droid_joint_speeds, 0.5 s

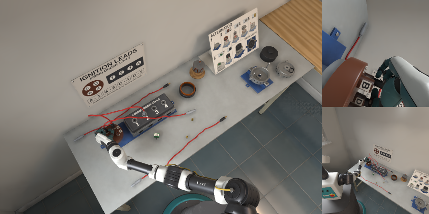R joints 42 6 35 -75 -32 11, 696 -405 132, 22 -91 -36, 97 23 0, 15, tips 14 26 106, 17 67 108, 7 44 64, -10 42 57, -22 41 51. Torso joints 450. Base. Camera 272 -46 1374, 11 -41 -90, -97 -25 -1

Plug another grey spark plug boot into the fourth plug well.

[-0.10, -0.10, 0.28, 0.16, -0.13, -0.26, 0.81, 0.004, 0.004, 0.000, 0.000, -0.005, -0.001, -0.002, 0.000, 0.013, 0.000, -0.002, 0.012, 0.000, -0.003, 0.010, 0.000, 0.000, 0.000, 0.000]
